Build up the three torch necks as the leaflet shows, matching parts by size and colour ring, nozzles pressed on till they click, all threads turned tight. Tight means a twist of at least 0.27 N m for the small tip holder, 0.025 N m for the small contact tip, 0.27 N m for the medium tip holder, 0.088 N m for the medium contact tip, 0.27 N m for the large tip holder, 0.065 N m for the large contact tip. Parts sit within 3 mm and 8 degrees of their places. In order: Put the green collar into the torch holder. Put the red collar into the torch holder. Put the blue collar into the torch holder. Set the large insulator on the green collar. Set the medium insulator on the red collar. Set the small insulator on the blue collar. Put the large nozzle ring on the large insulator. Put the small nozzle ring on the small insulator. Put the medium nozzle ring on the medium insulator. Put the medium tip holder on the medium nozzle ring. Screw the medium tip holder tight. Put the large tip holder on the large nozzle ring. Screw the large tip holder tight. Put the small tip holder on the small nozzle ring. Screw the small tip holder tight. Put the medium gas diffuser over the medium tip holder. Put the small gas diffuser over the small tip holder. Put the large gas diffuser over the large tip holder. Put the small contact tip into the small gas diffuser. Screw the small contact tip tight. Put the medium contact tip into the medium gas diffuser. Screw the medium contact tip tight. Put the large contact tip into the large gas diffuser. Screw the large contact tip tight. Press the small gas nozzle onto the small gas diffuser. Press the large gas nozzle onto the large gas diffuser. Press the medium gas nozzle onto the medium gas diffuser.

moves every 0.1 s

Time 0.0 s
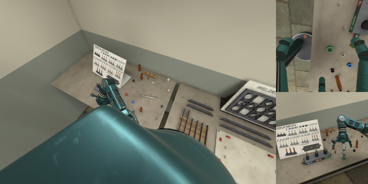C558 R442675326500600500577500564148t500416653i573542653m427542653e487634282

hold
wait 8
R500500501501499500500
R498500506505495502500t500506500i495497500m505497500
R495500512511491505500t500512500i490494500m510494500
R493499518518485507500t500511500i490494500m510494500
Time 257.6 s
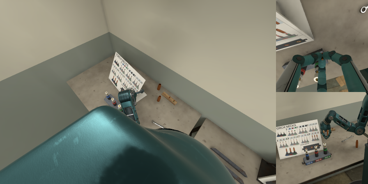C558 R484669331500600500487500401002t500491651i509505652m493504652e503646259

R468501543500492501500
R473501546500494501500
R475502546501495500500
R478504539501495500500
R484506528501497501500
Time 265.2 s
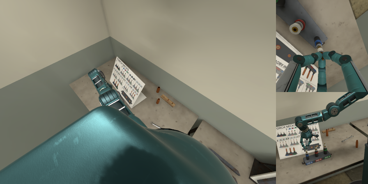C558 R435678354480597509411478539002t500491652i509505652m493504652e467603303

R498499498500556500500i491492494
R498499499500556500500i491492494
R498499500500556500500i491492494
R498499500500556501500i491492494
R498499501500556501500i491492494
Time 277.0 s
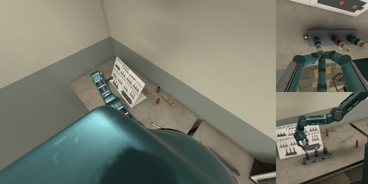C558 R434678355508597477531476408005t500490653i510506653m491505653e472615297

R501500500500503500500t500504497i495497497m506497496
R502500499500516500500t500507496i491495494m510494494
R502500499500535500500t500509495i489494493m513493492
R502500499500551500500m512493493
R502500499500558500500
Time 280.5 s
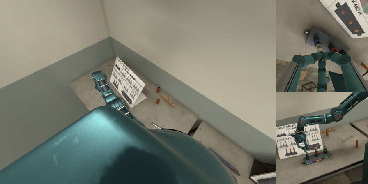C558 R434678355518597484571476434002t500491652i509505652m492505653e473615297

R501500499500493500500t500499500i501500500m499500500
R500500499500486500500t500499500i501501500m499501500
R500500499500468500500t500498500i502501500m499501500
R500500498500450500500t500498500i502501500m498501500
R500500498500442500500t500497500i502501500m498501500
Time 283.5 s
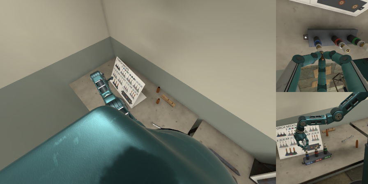C558 R434678355507597477528476407006t500489653i510506652m491505652e472615297

R501500500500503500500t500502498i497498498m503498498
R502500500500516500500t500505496i493496495m507496495
R502501499500535500500t500507496i493496495m508495494
R502500499500551500500t500506497m508495495
R502499499500558500500
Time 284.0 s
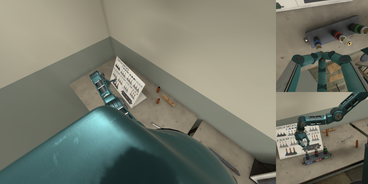C559 R434678354497597476488476404003t500490652i508505652m492505652e471615297

R502499499500559500500t500507497i493496496m509495495
R502500498500559500500t500508496i492495495m510494494
R501500498500559500500i491495495
R501499498500559500500
R500499498499559500500
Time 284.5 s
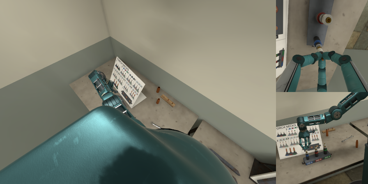C558 R435678354477597493409475468003t500491652i508505651m492505652e469611299

R500499498499559500500m511493494
R499499498500559500500
R499499498500559500500
R499500499499559500500
R498500499499559500500
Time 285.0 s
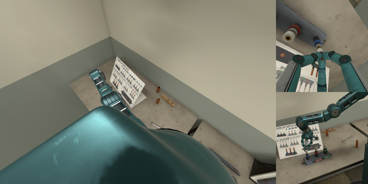C558 R434678354483597517431475568002t500491652i508505652m492505652e468606302

R498499500500559500500
R498500500500559500500
R498500501500559501500
R499500501500559501500
R499500501500560501500
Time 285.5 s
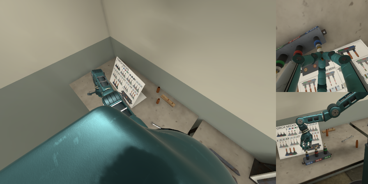C558 R434678354505597524519475595002t500491652i508505652m492505652e470608302

R499500502500560500500
R499500502500559500500
R500500502500559500500
R500500502501559501500
R501500502501559500500
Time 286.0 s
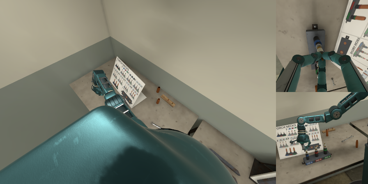C558 R434678354524597503596476514002t500491652i508505652m492505652e472613299

R501500502501558500500
R501500502500554500500
R501500501500546500500
R501500501501528500500t500507497m511493493
R501500500501510500500
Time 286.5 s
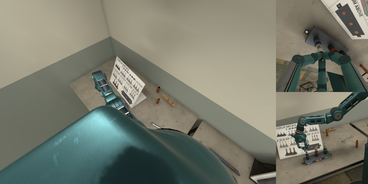C558 R434678355518597483572476435002t500491652i508505652m492505652e473615297

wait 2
R500500500t500505498i494497497m508494495
Ri494497497m508494495
Rt500502499i497499498m504497497
R501500500500499500500t500500499i499500500m501500500
R501500500500496500500t500499500i501500500m499500500
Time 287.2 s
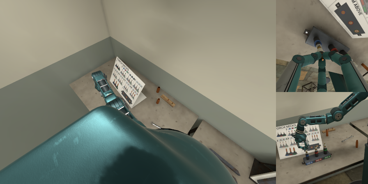C558 R434678355518597484572476435004t500490652i509505652m491505652e473615297

R500500500500491500500t500499500i501501500m499501500
R500500499500478500500t500498500i502501500m498501500
R500500498500462500500t500497500i502501500
R500500498500451500500m498501500
R500500498499447500500
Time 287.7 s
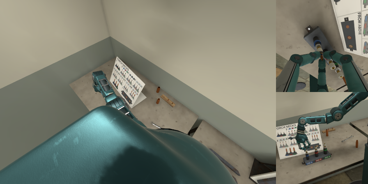C558 R434678354524597495595476480010t500486652i511507652m489506653e473615298

R500499498499447500500
R500500498500447500500t500499500i501501500m499501500
R500500499500447500500
R501499499499447500500
R501499499499447500500
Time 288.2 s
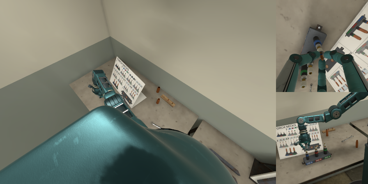C558 R434678354518597517568475569013t500485652i512507652m487507653e471610301

R501500499500447500500
R502500499500447500500
R502499500499447500500
R501499500499449500500t500505500i496498500m505497500
R501500500500451500500
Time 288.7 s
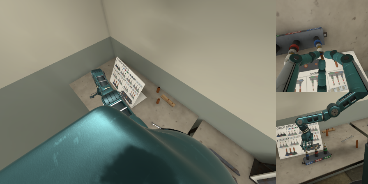C558 R434678354495597524480476595011t500486652i512507652m488507653e469606303

R501500500500462500500t500505500i496498500
R501500499500478499500t500499500i496498500m505497500
R500500499500495499500t500501499i499499499m502499499
R500500500500509500500t500505498i494497497m506496496
R499500500500524500500t500508496i491495494m510494493
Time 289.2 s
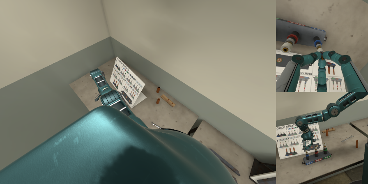C558 R435678354488597521452476584004t500489652i509505653m492505653e469605303

R498500499500540500500t500506497i492495495m508495494
R498500499500550500500t500506497m508495495
R498499500500554500500i491495495m509495495
R498499501500554500500t500507497i490494494m511494494
R498500501501553501500
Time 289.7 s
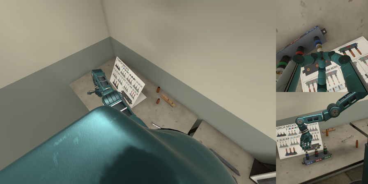C558 R434678354510597522535476590003t500490652i509505652m492505652e470607302

R499500501501553501500t500508496
R499499501500554501500
R499500502500554500500
R500500502500553500500
R500500502501553500500
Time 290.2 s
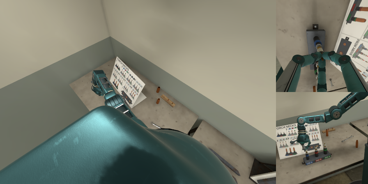C558 R434679354524597506593476528002t500491652i508505652m492505653e472612300

R501500502501553500500
R501500502501552500500
R501500502500550500500
R501500501500537500500
R501500500501518500500
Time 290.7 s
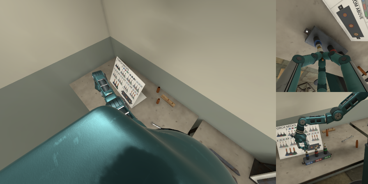C558 R434679355518597484574476437002t500491652i508505652m492505653e473615298

hold
hold
R500500500
hold
Rt500504498i495498497m506497497
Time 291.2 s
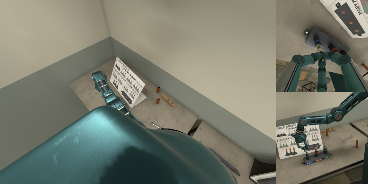C558 R434679355518597484571476434002t500491652i508505652m492505653e473615297

R501499500500499500500t500499500i499500500m501500500
R500499500499496500500i501500500m499500500
R500500499499491500500t500498500i501501500m499501500
R500500499500477500500t500498500i502501500m498501500
R500500498500459500500t500497500i502501500m498501500
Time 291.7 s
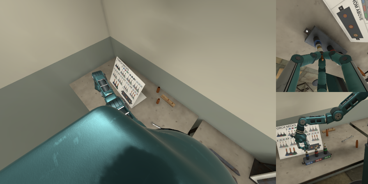C558 R434678354520597487582476448007t500488652i510506652m490506653e473615297

R500500498500447500500i502501500m498501500
R500500498500443500500
R500500498500442500500i501501500m498501499
R500500499500443500500t500499500
R501499499499443500500i501501500
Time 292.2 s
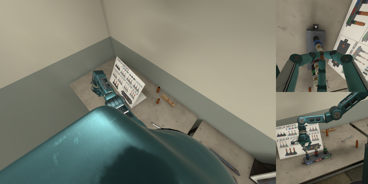C558 R434679354522597512586475544012t500486652i512507652m488507652e472612300

R501499499499442500500
R501500499499442500500
R502500499499443500500
R502499499500443500500
R501500500500443500500
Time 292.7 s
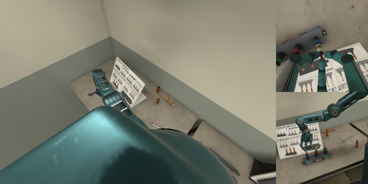C558 R434678354503597524512476596013t500485652i513508652m487508652e470607302

R501500500500443500500
R501499500500442500500
R501500500500442499500
R501500501500443499500
R500499501500443500500
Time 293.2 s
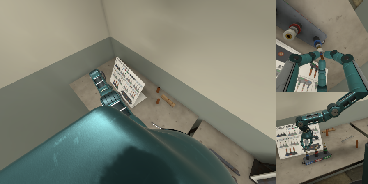C558 R435678354478597512415475547013t500485652i513508652m487508652e468606302

R500500501500442500500
R500500501500442499500
R500500501500443499500
R499500501500445500500
R499500501501449500500
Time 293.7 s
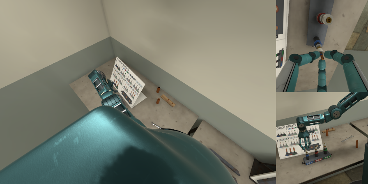C558 R434678355480597486418475449013t500485652i513508652m487508652e469610299

R499500500502456499500
R499500500504463498500
R499500499506468497500
R499500499507469497500
R499500498508465498500
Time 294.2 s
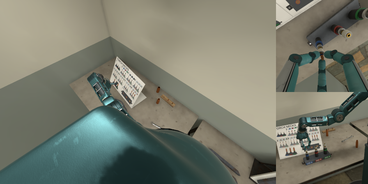C558 R434678355496599485470484406013t500485652i513508652m487508652e471618293

R499500498510458500500
R500500498510458501500
R502500498508465501500
R501500499505477501500
R500501500503490501500
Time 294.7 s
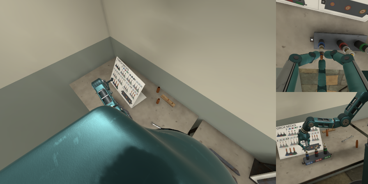C558 R434678354501600499534499406013t500485652i513508652m487508652e478629285

R500500501
hold
R501500500499500500500
hold
hold
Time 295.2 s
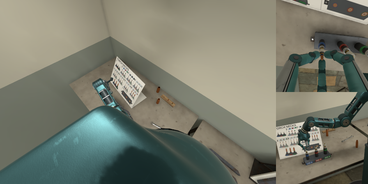C558 R434678354500600500536500407013t500485652i513508652m487508652e479629284

hold
R500501500t500502500i498499500m502499500
Rt500504500i496498500m504498500
hold
Rt500504500i496498500m504498500
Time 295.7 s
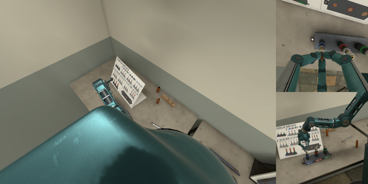C558 R434679354500600500536500407006t500489652i510506652m490506653e479629284

Rt500504500i496498500m504497500
Rt500500501i496497500m501500500
Rt500504498i493496496m507496496
Rt500515491i481489486m520489486
Rt500523484i472484476m529483476
Rt500518488i478487482m523486482
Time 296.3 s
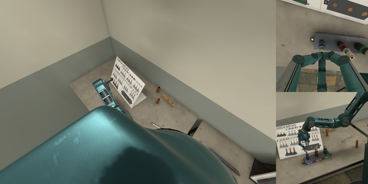C558 R434679354500600500536500407001t500491652i507504652m492505652e479629284

R500499499500504500500
R500499499500523500500m524486482
R500499499500543500500t500519489i477487483
R500499500500552500500t500520488i476486481m525485480
R500499500500549499500t500522486i475485479m527484477
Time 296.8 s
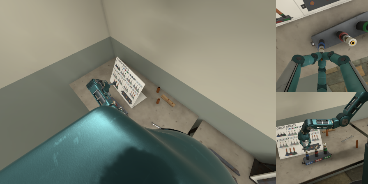C558 R435679354499600499475499403000t500491651i506504651m492505652e473626286

R500499500501532499500i474485478m528484477
R500499500501515499500t500524483i472484475m530482473
R500499500500505500500m530482473
R500499501t500525483m530482473
Rm530482474
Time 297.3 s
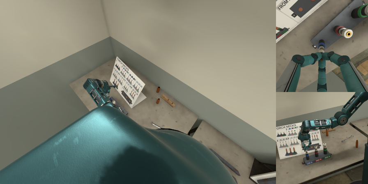C558 R434679354500600500455500411000t500491651i506504651m492504652e469621288

hold
Rt500519489i478487483m524485482
Rt500507497i492495495m509495495
Rt500499500i501500500m499500500
hold
Rt500498499i501501499m499501499
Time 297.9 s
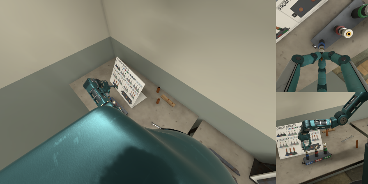C558 R434679354500600500455500411004t500489652i508505652m491505652e469621288

Rt500498499i501501499m499501499
Rt500494500i505503500m495503500
Rt500495501i507504500m494504500
Rt500496501i506503501m495503501
Rt500498501
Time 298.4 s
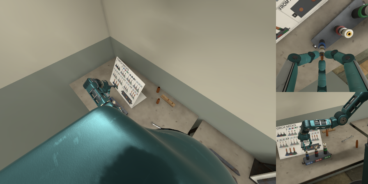C558 R434679354500600500455500411016t500484652i514508652m486508652e469621288

hold
hold
R500498499
R500489499
R503481499t500499500
R515482496500502500500
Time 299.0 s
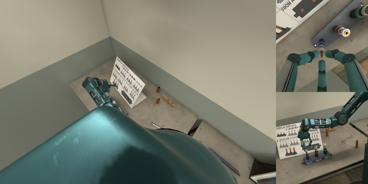C558 R434675354500600500455500411020t500482652i516509652m484509653e469622288

R531488490500504500500t500499500
R544497486500505500500
R551503484499506500500
R553508482499507499500
R553510482500507499500
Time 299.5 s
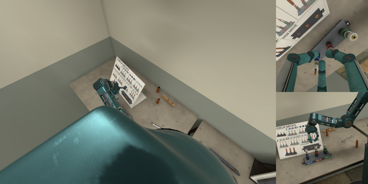C558 R457673347500600500446500416020t500481652i516509652m484509653e483634279

R552512483500507500500
R552512483499506500500
R552512483499506499500
R552512484500507499500
R552512484500507499500
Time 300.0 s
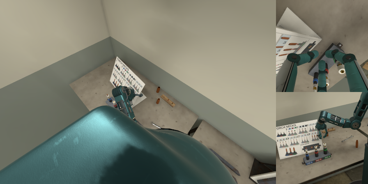C558 R486679337499600500436500423020t500481652i516509652m484509653e499643266

R552512483500506499500
R552512483500506500500
R553512484500507500500
R553512487500507499500
R554512491500506499500
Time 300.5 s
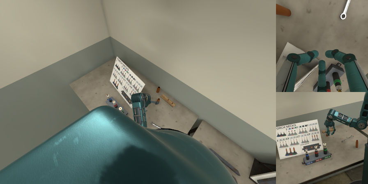C558 R512685330499600500428499431020t500481652i516509652m484509653e508647254

R554511496500506499500
R554511501500506499500
R553510509500506499500
R552509516500505499500
R550508524500504499500
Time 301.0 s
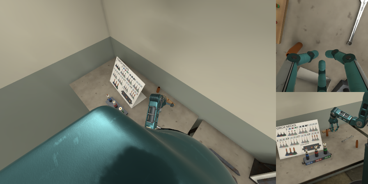C558 R544691331499600500420499440020t500481652i516509652m484509653e514646258

R546507531500504499500
R542506537500503499500
R539506540501503499500
R537508540
R535511538501502499500
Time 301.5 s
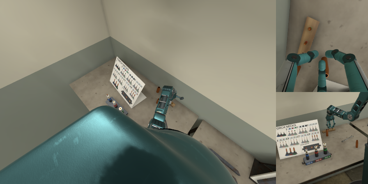C558 R567696349499600499417499444020t500481652i516509652m484509653e526637279

R525514529
R515515518501501499500
R506510509
hold
hold
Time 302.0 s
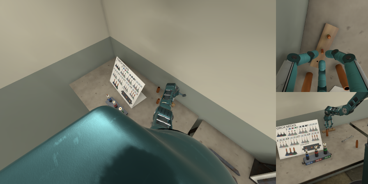C558 R575702358500600500416500446020t500481652i516509652m484509653e533628290

R499500500500500500500
hold
hold
R499510500
R499518500t500503500i498499500m503498500
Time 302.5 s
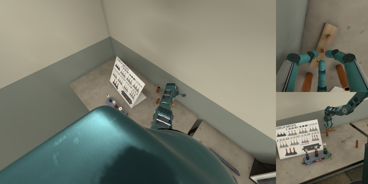C558 R575702358500600500416500446020t500481652i516509652m484509653e533627291

R500518500t500505500i496498500m505497500
R500513501t500505500
R500508500t500505500i496498500m505497500
Rt500505500i496498500m505497500
Rt500505500i496498500m505497500
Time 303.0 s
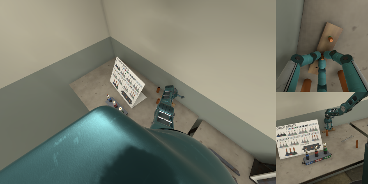C558 R575710358500600500416500446008t500488653i511507653m490506653e534624294

Rt500505500i496497500m505497500
Rt500502498i497498498m504498497
R500495500t500505496i492496495m508495494
R499488499t500508494i489493492m512493491
R494478497500499500500m511493493
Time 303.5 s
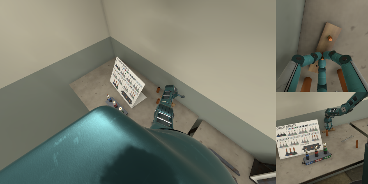C558 R575707358500600500416500446004t500490652i510506652m492505652e533626292

R488470493500497500500
R483463490500495500500t500508497i490494494
R479459487500494500500
R478459487500494500500
R479462488499494501500
